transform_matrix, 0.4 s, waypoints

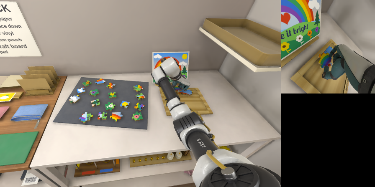R 466 -624 37, 0 0 -100, -28 -96 0, 24, tips 16 20 107, 17 73 108, 6 45 62, -10 42 56, -22 42 51. Base. Head -35 38. Camera 106 -57 579, 58 -45 -68, -58 -82 5
matrix: 0.959 -0.284 -0.002 0.466 -0.284 -0.959 0.000 -0.624 -0.002 0.001 -1.000 0.037; gripper: 0.024; thumb: 0.016 0.020 0.107; index: 0.017 0.073 0.108; middle: 0.006 0.045 0.062; ring: -0.010 0.042 0.056; little: -0.022 0.042 0.051
base: 0.000 0.000 0.000
head: -0.618 0.670

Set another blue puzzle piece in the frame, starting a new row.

matrix: 0.959 -0.283 -0.002 0.466 -0.283 -0.959 -0.002 -0.623 -0.001 0.002 -1.000 0.039; gripper: 0.008; thumb: 0.017 0.033 0.103; index: 0.019 0.061 0.104; ring: -0.010 0.041 0.057
base: 0.047 0.043 -0.107
